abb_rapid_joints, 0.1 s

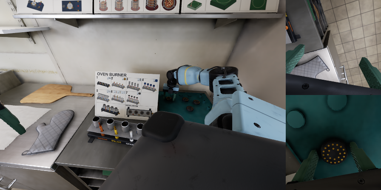R joints 119 90 -122 68 98 -71 -134, 324 -728 27, 0 0 -100, -94 -35 0, 63. L joints 142 16 -99 90 -57 91 -108, 431 31 339, 0 0 -100, 0 100 0, 110. Torso joints 473. Base. Head -55 36. Camera 119 -72 538, 46 -66 -59, -82 -57 0
T_ROB_R: MoveAbsJ [118.6,89.8,-121.7,67.8,98.2,-70.8,-133.7], vmax, fine, tool0;
T_ROB_R: g_MoveTo 63.4;
T_ROB_L: MoveAbsJ [142.4,15.9,-99.4,90.2,-56.9,91.0,-108.2], vmax, fine, tool0;
T_ROB_L: g_MoveTo 110.0;
Set_torso [472.5];
Set_base [0.0,0.0,0.0];
Set_head [-55.0,36.0];

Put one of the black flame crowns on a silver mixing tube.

T_ROB_R: g_MoveTo 23.5;
Set_base [0.0,0.1,0.0];
Set_head [-54.9,36.0];
